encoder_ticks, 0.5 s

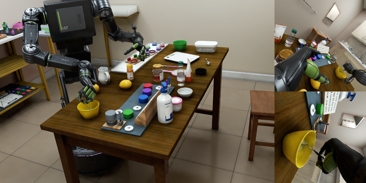R joints 65 11 -97 75 0 -74 32, 619 -68 848, 51 -68 -53, 79 61 -1, 0, tips 18 36 106, 19 54 108, 6 44 68, -10 41 60, -21 39 55. L joints -41 16 35 129 93 -38 21, 329 310 943, 55 -80 -26, -82 -57 1, 96, tips 15 10 124, 21 -103 125, 4 -104 125, -12 -104 122, -28 -101 104. Torso joints 439. Base. Camera 1904 -155 1514, -86 25 -45, 32 94 -9
2785,2173,941,2902,2053,1206,2411,0,18,36,106,19,54,108,6,44,68,-10,41,60,-21,39,55,1577,2236,2452,3514,3105,1620,2287,96,15,10,124,21,-103,125,4,-104,125,-12,-104,122,-28,-101,104,439,0,0,2048

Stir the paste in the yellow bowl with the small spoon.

2792,2233,927,2965,2051,1203,2423,0,18,39,104,19,51,106,6,44,69,-10,41,60,-20,39,56,1577,2236,2453,3514,3106,1619,2288,96,15,10,124,21,-103,125,4,-105,126,-12,-104,122,-28,-103,103,438,0,0,2048
